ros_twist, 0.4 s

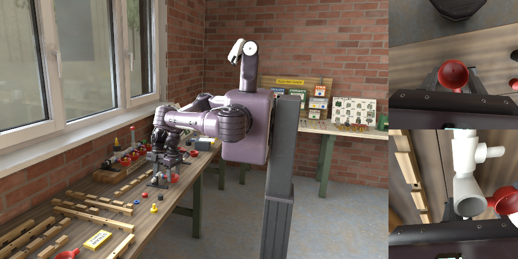R 548 -123 47, 1 26 -97, -100 1 -1, 0. L 437 -120 50, -1 0 -100, 27 96 0, 58. Base. Camera -91 1122 692, 31 -91 -27, -95 -32 2

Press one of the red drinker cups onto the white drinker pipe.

right_twist: {linear: {x: -0.019, y: 0.000, z: -0.001}, angular: {x: 0.00, y: -0.01, z: 0.00}}
right_gripper: {position: 0.000}
left_twist: {linear: {x: 0.019, y: -0.001, z: -0.002}, angular: {x: 0.00, y: 0.00, z: 0.00}}
left_gripper: {position: 0.049}
cmd_vel: {linear: {x: 0.000, y: 0.000}, angular: {z: 0.000}}
